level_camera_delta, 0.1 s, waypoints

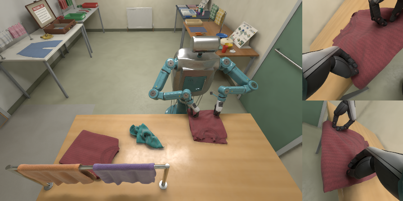R 370 968 758, 0 100 0, 71 0 -70, 6, tips 15 36 124, 21 57 126, 4 57 125. L 566 968 778, 3 99 17, 17 -17 97, 3, tips 15 -37 124, 21 -54 125, 4 -56 125. Base. Camera 1793, 0 72 70, 100 1 0

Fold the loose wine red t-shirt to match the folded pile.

R501487499500500501503t500498501i500501500m499500500 L500487496500501500499t500500500i500500501m500500500 B500500500
